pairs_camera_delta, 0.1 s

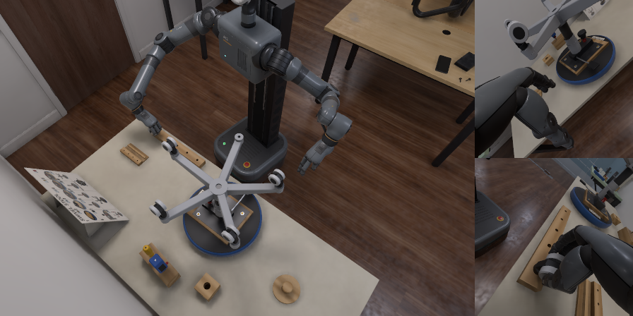R -456 -165 1809, 3 49 87, 78 53 -33, 37, tips 16 19 124, 26 72 125, 6 73 125, -15 72 121. L 311 24 1393, 2 53 85, 75 -57 34, 96, tips 17 11 122, 29 -103 124, 6 -105 125, -13 -41 67. Base. Camera 1516, -1 -54 -84

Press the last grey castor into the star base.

R: position x=+0 y=-4 z=-7 grip=-15 thumb thumb_x=+6 thumb_y=+52 thumb_z=-24 index index_x=-3 index_y=-31 index_z=-11 middle middle_x=+0 middle_y=-17 middle_z=-6 ring ring_x=+1 ring_y=-9 ring_z=-2 | L: position x=+0 y=+0 z=+0 thumb thumb_x=+0 thumb_y=+1 thumb_z=+0 index index_x=+0 index_y=-2 index_z=+0 middle middle_x=+0 middle_y=+0 middle_z=+0 ring ring_x=+0 ring_y=+0 ring_z=+0 | base forward=+0 left=+0 turn_left=+0.0
